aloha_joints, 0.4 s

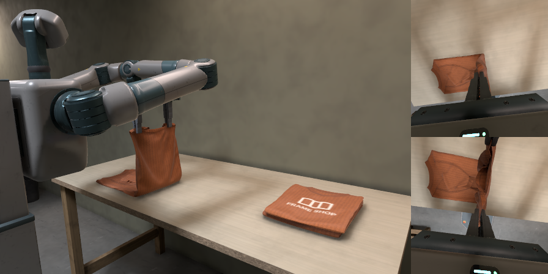R joints 103 14 -82 117 -74 94 105, 436 20 294, 0 0 -100, -1 -100 0, 6. L joints 107 16 -95 87 107 -91 -110, 618 18 294, 0 1 -100, -1 -100 -1, 3. Torso joints 706. Base. Camera -357 -1001 503, 76 62 -19, 63 -78 -3
[1.875, 0.273, -1.662, 1.525, 1.859, -1.586, -1.916, 0.02, 1.804, 0.247, -1.433, 2.042, -1.288, 1.639, 1.832, 0.05, 0.706, 0.000, 0.000, 0.000]

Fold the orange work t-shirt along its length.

[1.875, 0.194, -1.662, 1.468, 1.865, -1.577, -1.896, 0.00, 1.800, 0.334, -1.425, 2.105, -1.276, 1.650, 1.809, 0.06, 0.706, 0.000, 0.030, -0.002]
